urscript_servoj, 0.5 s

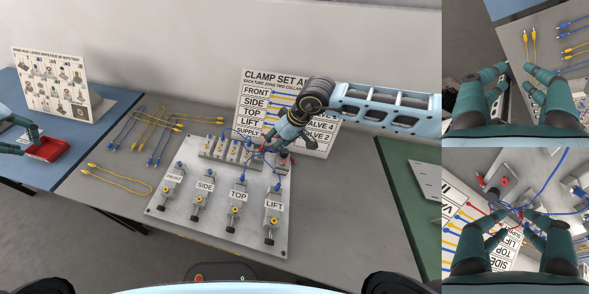R joints 101 54 -107 110 -95 70 117, 495 -198 167, 21 7 -98, -48 87 -4, 26, tips 19 -21 131, 19 21 131, -19 22 131, -19 -21 131. L joints 98 76 -91 67 -85 102 -43, 441 548 234, -8 -12 -99, 83 -56 0, 25, tips 19 20 131, 19 -20 131, -19 -20 131, -19 20 131. Torso joints 757. Base. Head -1 52. Camera 128 1 610, 62 -1 -79, -1 -100 0
servoj([1.7621, 0.9503, -1.8659, 1.9244, -1.6525, 1.2206, 2.0489]) # right
rq_move(195) # right
set_thumb([0.019, -0.021, 0.131]) # right
set_index([0.019, 0.021, 0.131]) # right
set_middle([-0.019, 0.022, 0.131]) # right
set_ring([-0.019, -0.021, 0.131]) # right
servoj([1.7050, 1.3288, -1.5812, 1.1655, -1.4813, 1.7867, -0.7470]) # left
rq_move(199) # left
set_thumb([0.019, 0.020, 0.131]) # left
set_index([0.019, -0.020, 0.131]) # left
set_middle([-0.019, -0.020, 0.131]) # left
set_ring([-0.019, 0.020, 0.131]) # left
set_torso([0.757])
set_base([0.000, 0.000, 0.0000])
set_head([-0.0150, 0.9046])

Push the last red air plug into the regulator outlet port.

servoj([1.7888, 1.0612, -1.9307, 1.7183, -1.5097, 1.4570, 1.3813]) # right
rq_move(191) # right
set_thumb([0.019, -0.022, 0.131]) # right
set_index([0.019, 0.022, 0.131]) # right
set_ring([-0.019, -0.022, 0.131]) # right
servoj([1.7047, 1.3272, -1.5814, 1.1634, -1.4818, 1.7862, -0.7479]) # left
set_index([0.019, -0.020, 0.132]) # left
set_middle([-0.019, -0.020, 0.132]) # left
set_ring([-0.019, 0.021, 0.132]) # left
set_base([0.000, 0.000, -0.0001])
